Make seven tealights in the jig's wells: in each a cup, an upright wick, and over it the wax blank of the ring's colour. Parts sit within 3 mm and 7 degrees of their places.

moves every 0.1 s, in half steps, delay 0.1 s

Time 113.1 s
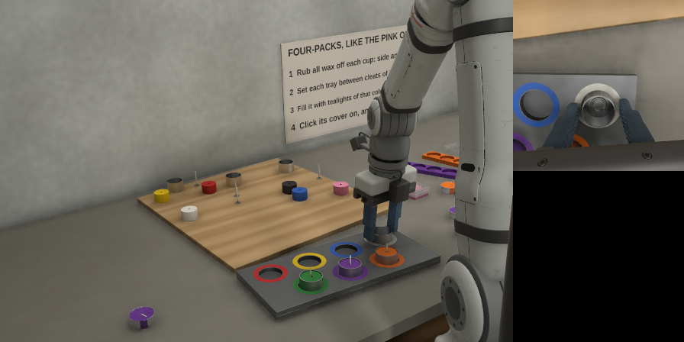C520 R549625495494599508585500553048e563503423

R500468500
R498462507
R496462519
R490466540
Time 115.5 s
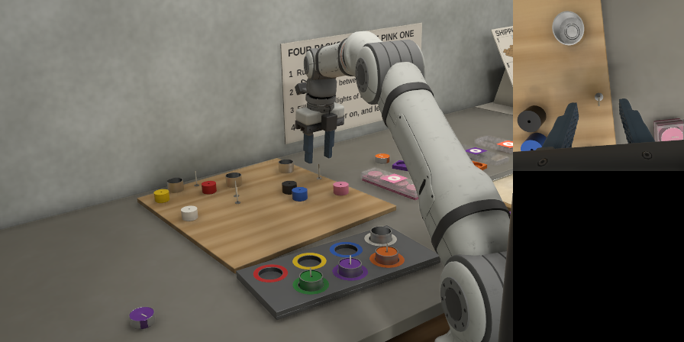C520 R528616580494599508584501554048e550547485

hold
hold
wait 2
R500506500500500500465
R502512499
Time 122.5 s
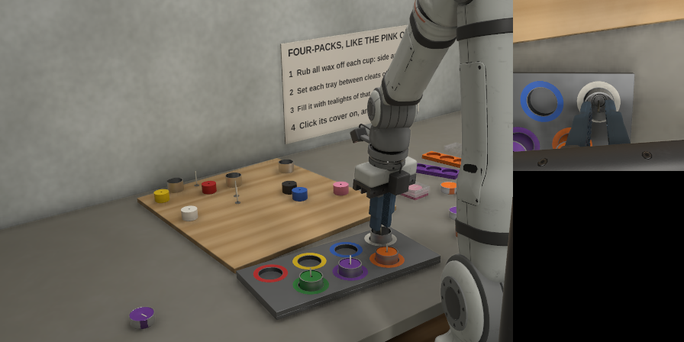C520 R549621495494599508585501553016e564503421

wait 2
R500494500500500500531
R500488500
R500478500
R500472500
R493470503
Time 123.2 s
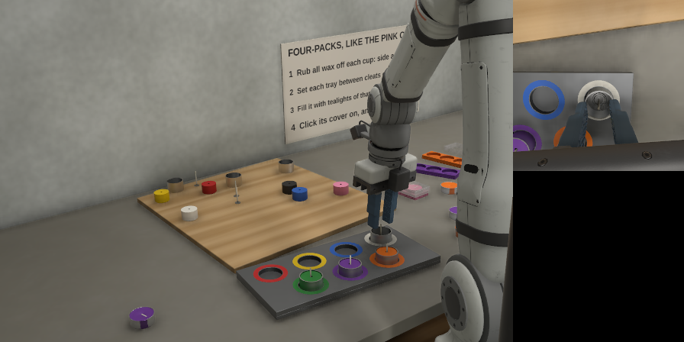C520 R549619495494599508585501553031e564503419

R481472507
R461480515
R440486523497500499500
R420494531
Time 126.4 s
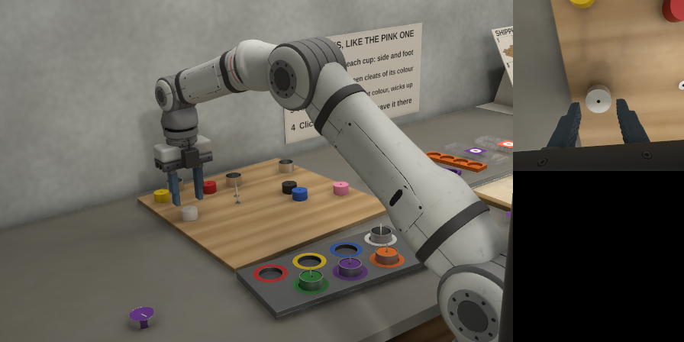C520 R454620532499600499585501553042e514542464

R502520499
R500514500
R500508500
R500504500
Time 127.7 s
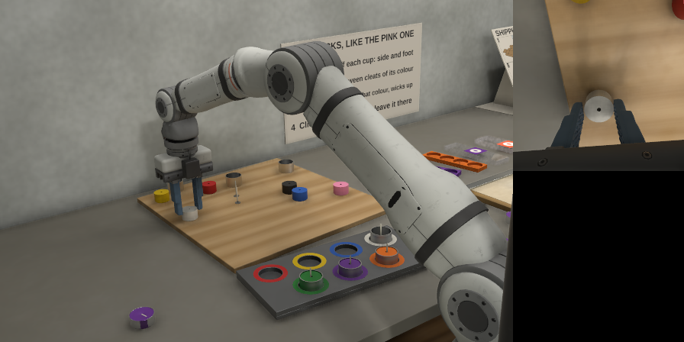C520 R454624532499600499585501553036e514543465

hold
R500500500500500500497
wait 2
R500496500
R500490500
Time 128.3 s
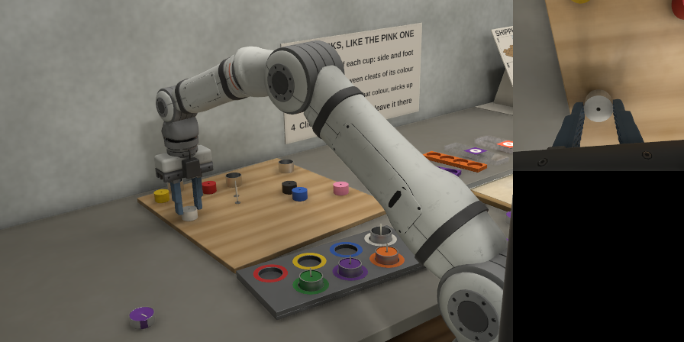C520 R454624532500600499585501553034e514543465

R500480500
R500470500
R502462499
R507458497
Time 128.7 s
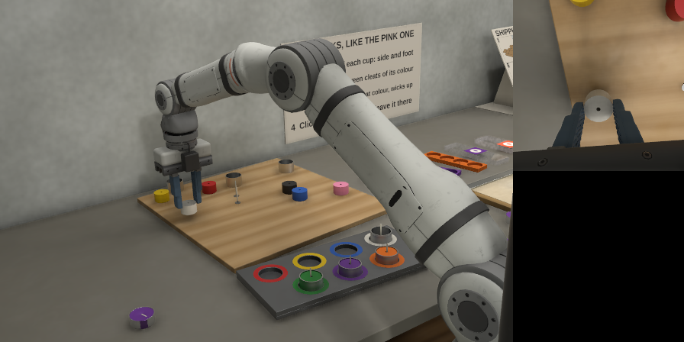C520 R454619532500600499585501553034e514542464

R519458493
R535458486
R555464476
R576472468
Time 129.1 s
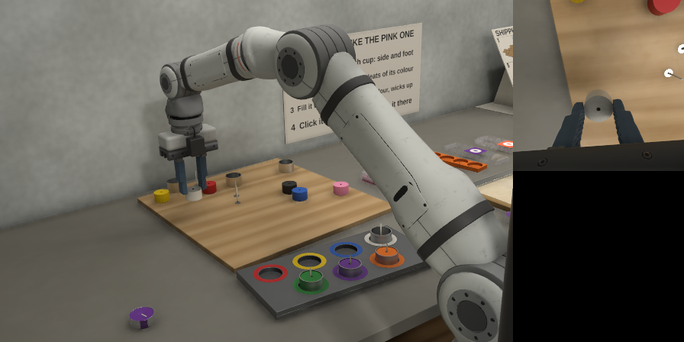C520 R461610529500600499585501553034e520533460

R589482463
R596490461
R599496462
R599498462
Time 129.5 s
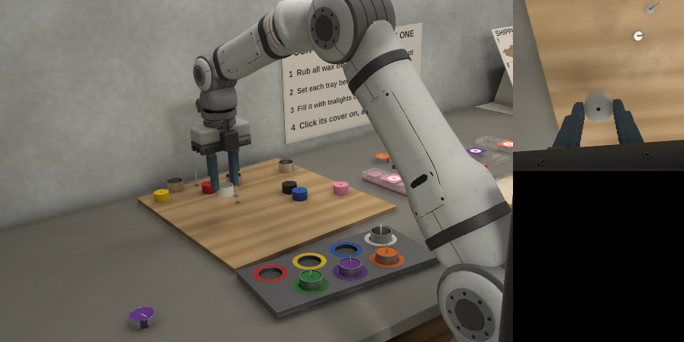C520 R478608522499600500585501553034e529523453

R598500460
R600500459
R600498459
R599498462
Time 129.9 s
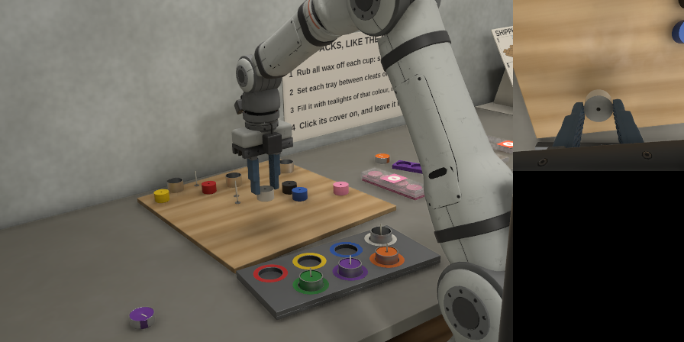C520 R498608514499600500585501553034e542513444

R599498462
R598500460
R598500460
R598500460
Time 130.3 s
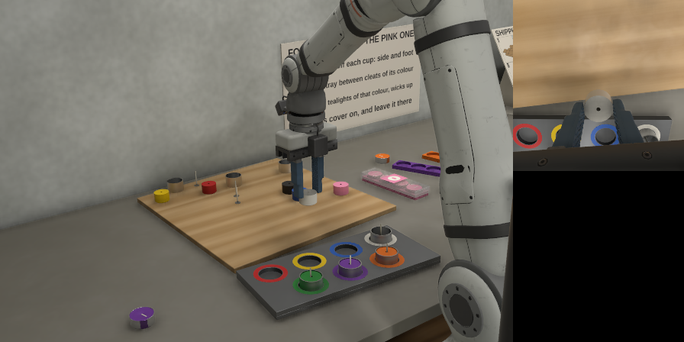C520 R519608506499600500585501553034e552507433

R599502462
R596504461
R587508464
R573512472
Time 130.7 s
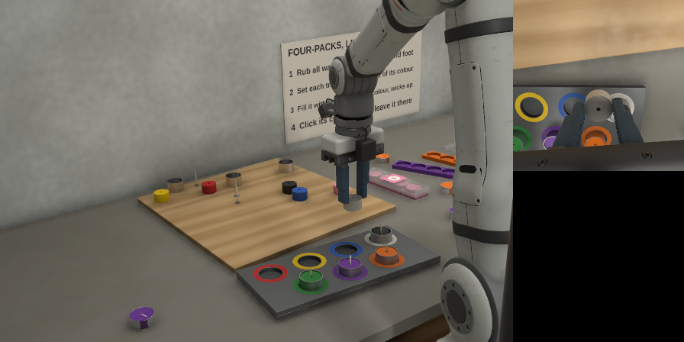C520 R541609497499600500585501553034e562503421

R554514479
R534514487
R517512493
R506510498
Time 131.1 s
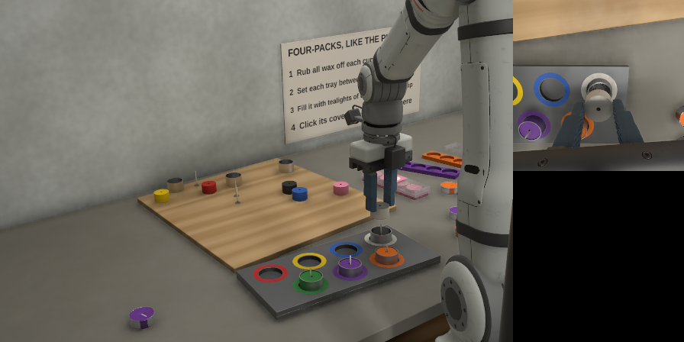C520 R549612494499600500585501553034e564503419

R500506500
hold
hold
R500506500
R500512500
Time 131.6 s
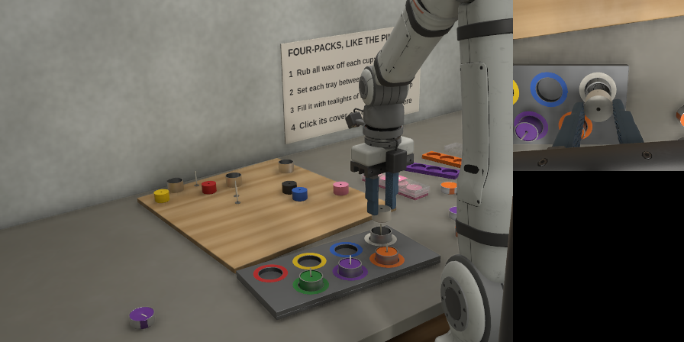C520 R549613494499600500585501553034e564503419

R500518500
R500520500
R500520500
R501520497
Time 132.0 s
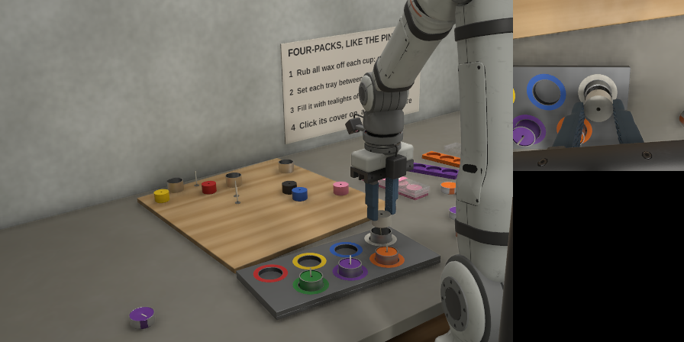C520 R549616494499600500585501553034e563503421

R500520500
R500520500
R500518500
R500514500
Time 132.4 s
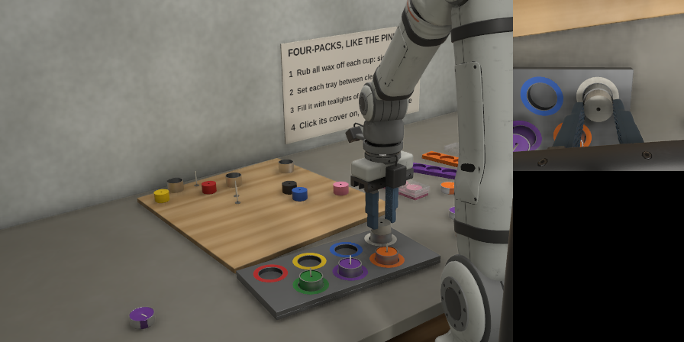C520 R549621494500600499585501553034e563504424

R500510500
R500506500
hold
hold
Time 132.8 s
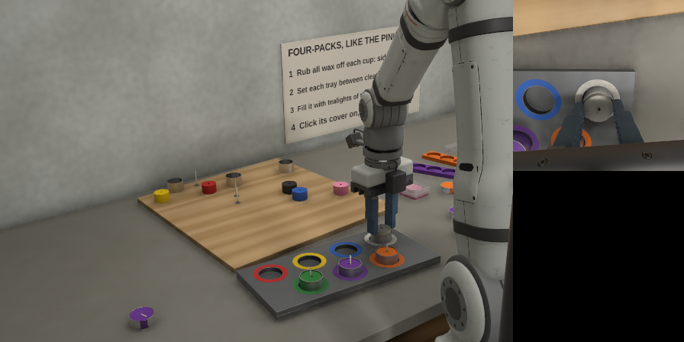C520 R549623494500600499585501553034e563504426

R500500500500500500510
hold
hold
hold
hold
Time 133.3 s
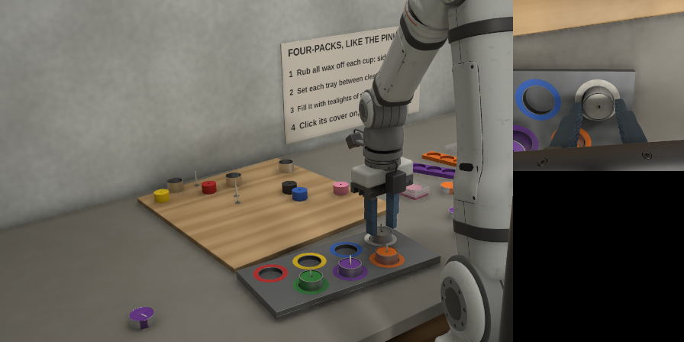C520 R549623494500600500585501553043e563504426

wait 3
R500494500500500500507
R500486500
R500478500
R500470500
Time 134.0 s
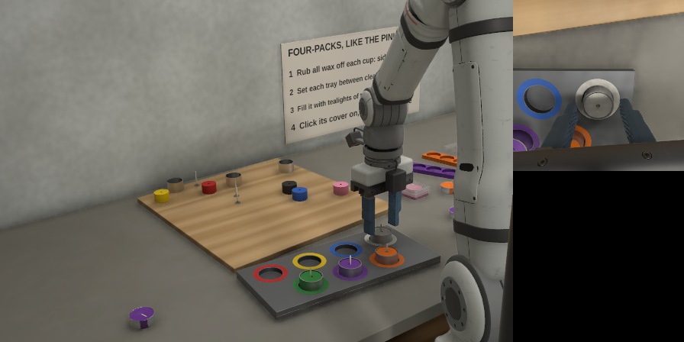C520 R549622494500600500585501553051e563504425

R494466507
R486466514
R474474532503498501500
R461480548505498502500
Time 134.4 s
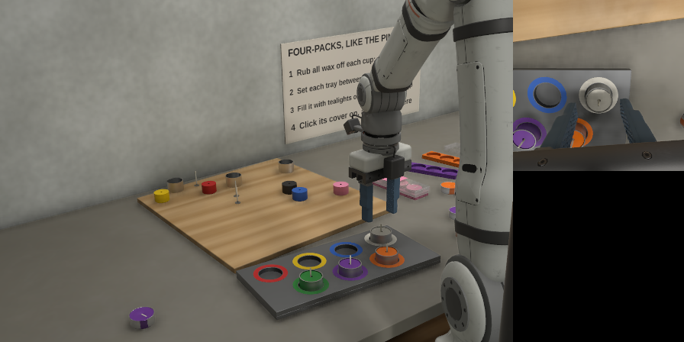C520 R547615496499600500585501553051e563503423

R444490565506500504500
R433498575506500504500
R427502584506500504500
R426500587508500503500
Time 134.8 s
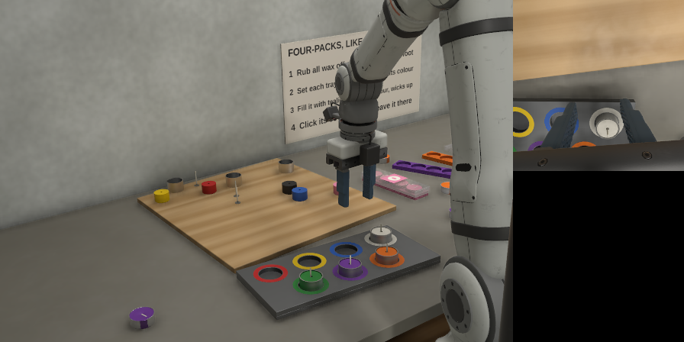C520 R537613508497600503585501553051e559505430

R426498587508500505500
R426500585508500505500
R426500585508500505500
R424500587508500505500
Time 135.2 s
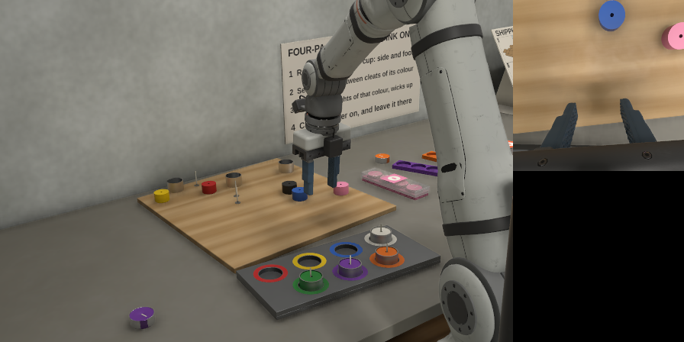C520 R522612525495600508585500553051e552511444

R426500587508500505500
R426500587507500506500
R426500585507500506500
R426500587508500505500
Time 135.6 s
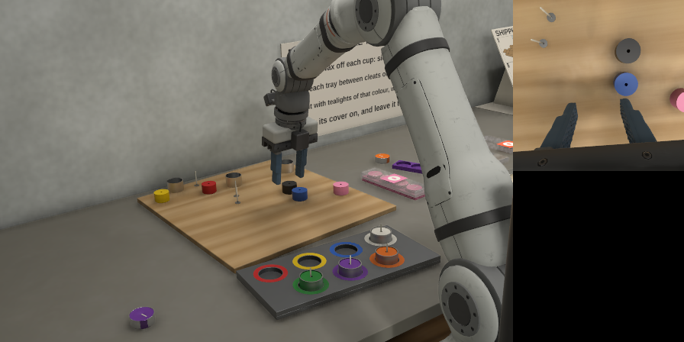C520 R504612545491599513585501553051e542523460

R426500587508500505500
R426500587508500505500
R427502584508500505500
R430506579508500505500
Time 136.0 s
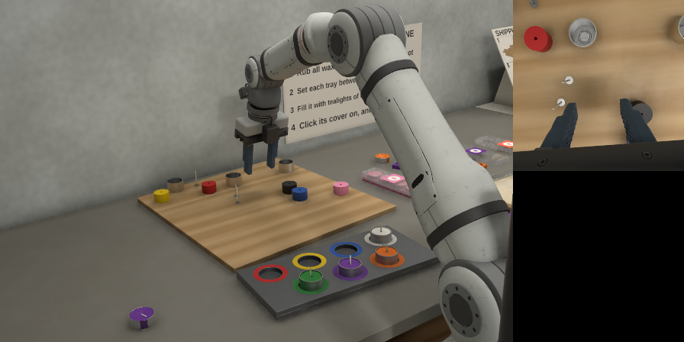C520 R491612561488598517585501553051e536533469

R439508571506500504500
R451510557505500502500
R468510538505500502500
R482510520
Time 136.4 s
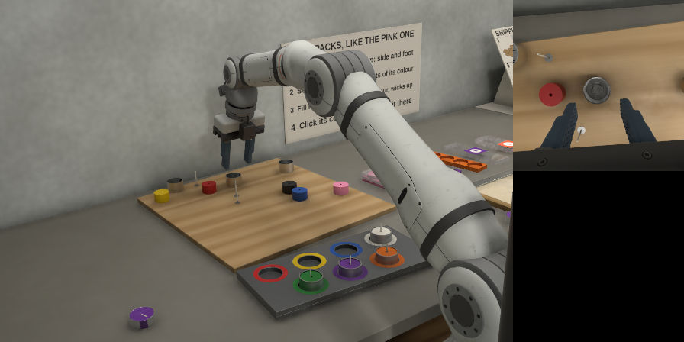C520 R478614575486597521584501554051e528551480

R493506509
R497506503
hold
hold
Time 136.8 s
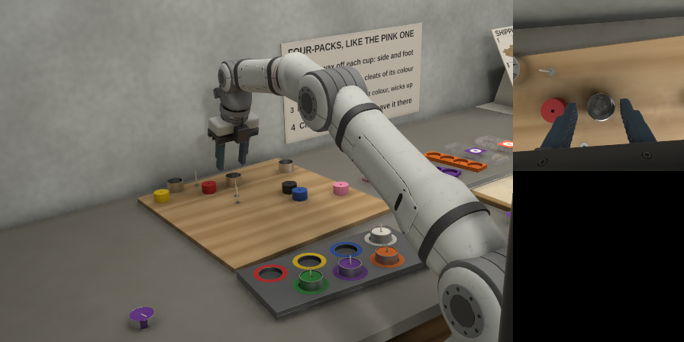C520 R475616578485596522584500554051e526556483

hold
hold
R502508499500500500497
R502516499
R502522499
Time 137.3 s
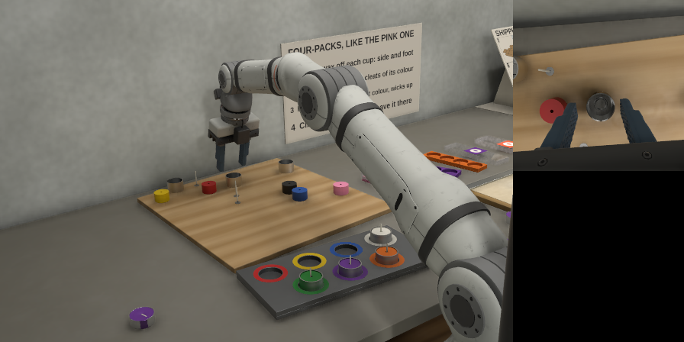C520 R475617578485596522584500554050e526556483

R500524500
R500524500
R500522500
R500516500
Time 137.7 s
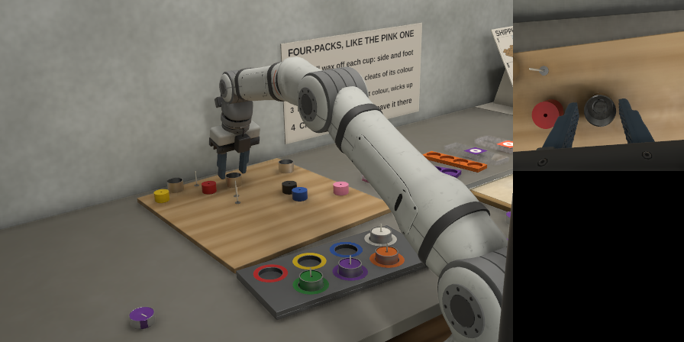C520 R475622578485596522584500554048e526556483

R500510500
hold
hold
hold
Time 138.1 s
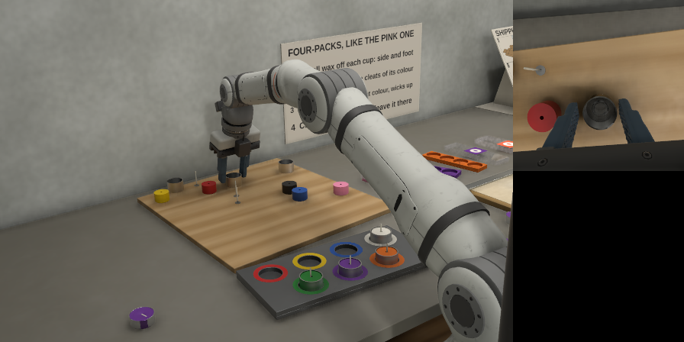C520 R475624578485596522584500554048e526557483

R500500500500500500497
hold
hold
R502498499500500500497
hold
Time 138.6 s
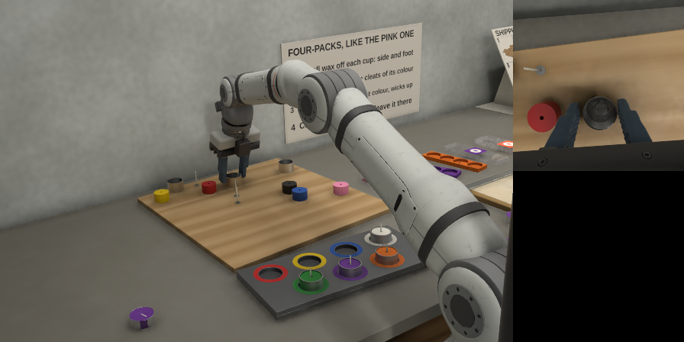C520 R475624578485596522584500554042e526557483

R500498500501500502497
hold
hold
R502494499
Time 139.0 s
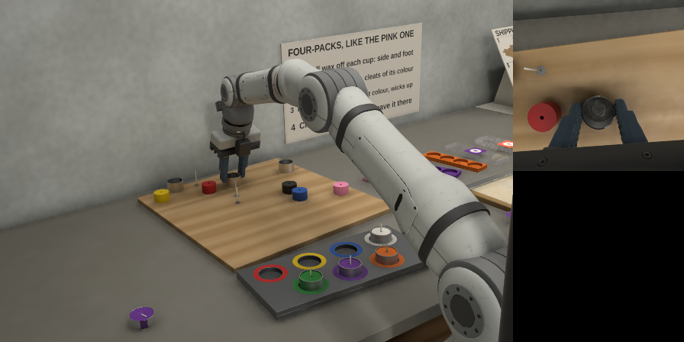C520 R475624578484596523584501554039e527556483

R502486499
R500474500
R499466498
R500460496
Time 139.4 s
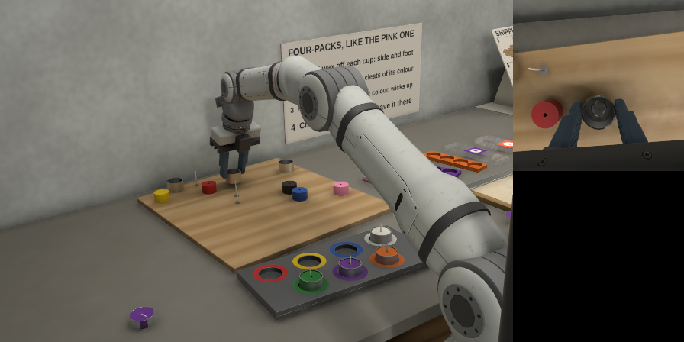C520 R475620578484596523584501554039e527556483

R502456489499502498500
R506458470
R508462450500500500500
R515466423
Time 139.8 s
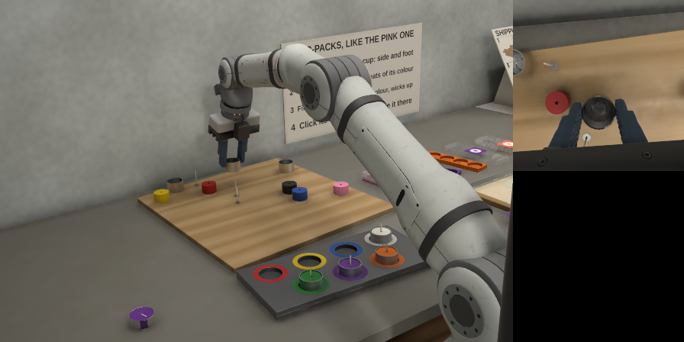C520 R476612574485596523585500553039e527551480

R517476405
R519488394
R519496390
R519500388
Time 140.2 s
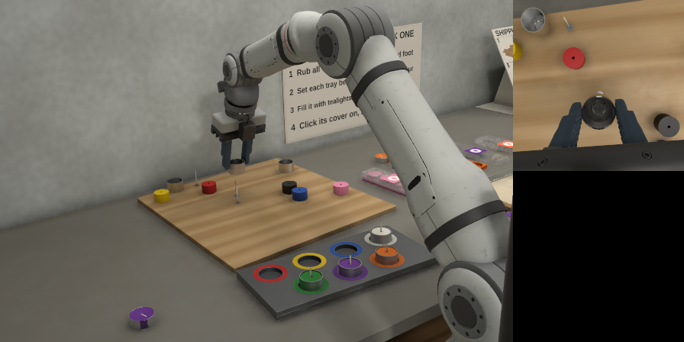C520 R480608555485596523585501553039e532531465

R520500387
R520500387
R521500389
R519500388
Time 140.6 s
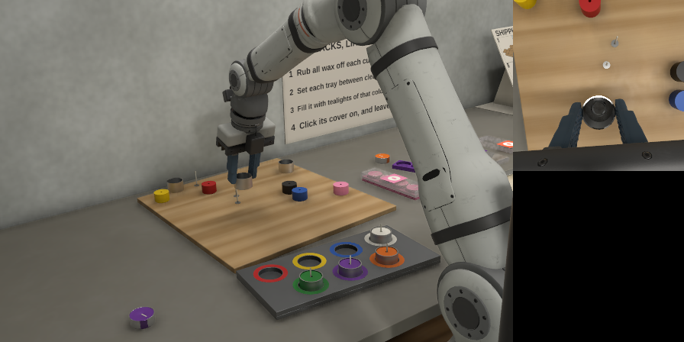C520 R484608531485596523585500553039e538517448

R519500388
R519500388
R519500390
R519500390
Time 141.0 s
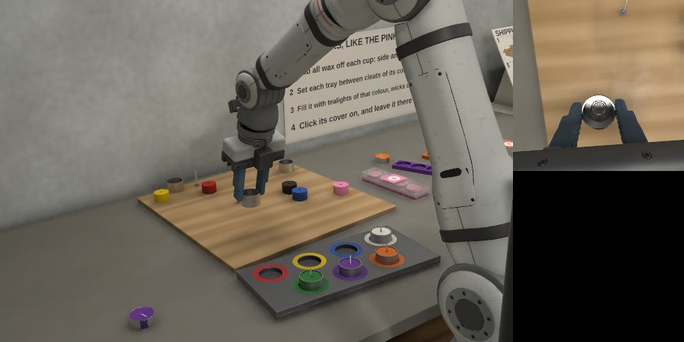C520 R488609508485596523585500553039e545508432

R519502390
R519508390
R518514392
R517520401
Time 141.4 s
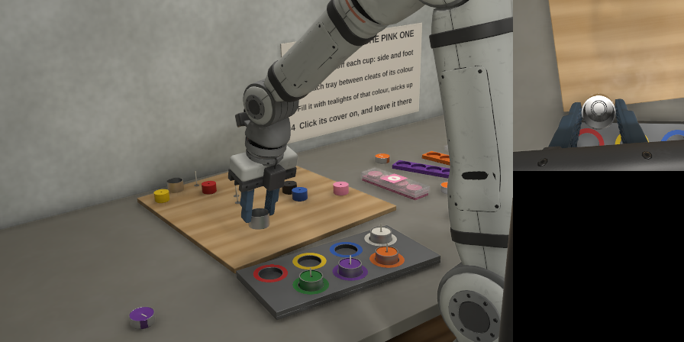C520 R493610485485596523585500553039e554503417

R515524417
R511528440
R507528463
R502526482
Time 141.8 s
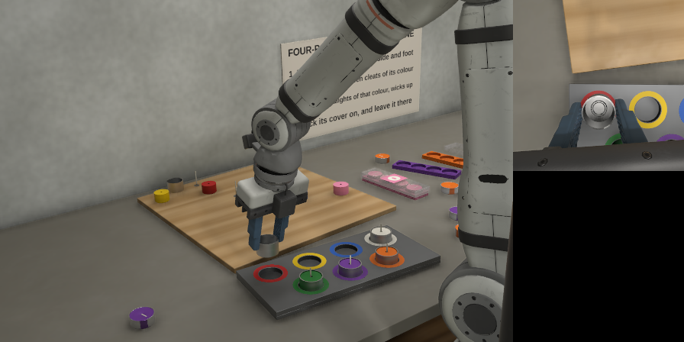C520 R496615470485596523585500553039e560502409

R500522494
R499516498
R500512500
hold
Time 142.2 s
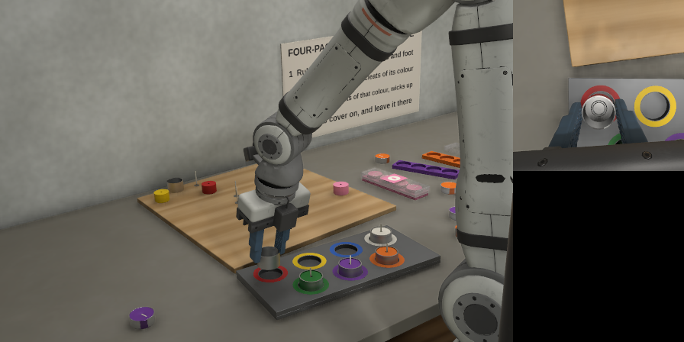C520 R496620468485596523585500553039e558502410

hold
hold
R502504499
R502512499
R502516499
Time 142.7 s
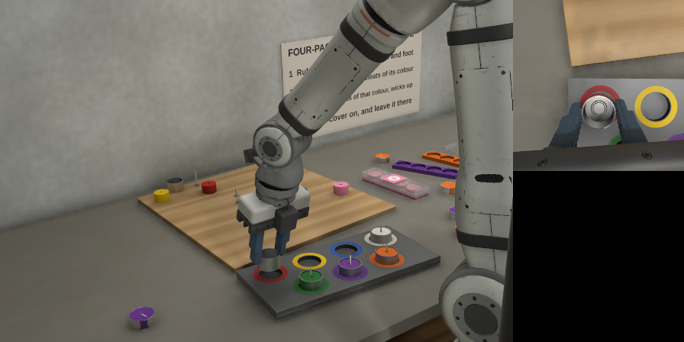C520 R496620468485596523585500553039e557502411

R502516499
R502516499
R500516500
R500512500
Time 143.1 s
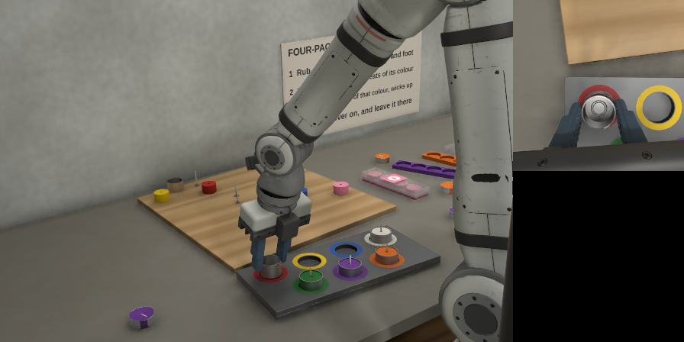C520 R496623468485596523585500553039e556502412

R500508500
R500504500
hold
hold
